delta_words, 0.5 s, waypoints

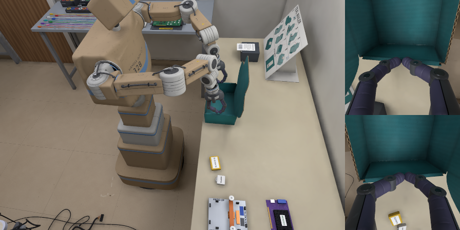R 154 930 756, 22 97 -8, 96 -23 -16, 0, tips 0 -5 143, 0 10 147. L 190 927 974, 24 97 -1, -96 24 17, 1, tips 0 7 144, 0 -10 147. Base. Camera 1822, -7 78 63, 100 9 0

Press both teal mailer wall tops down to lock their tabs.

R down 14 near 1 tipaway 0 open 5t500494504i500497499 L right 1 down 12 open 6t500506503i500500500 B500500500
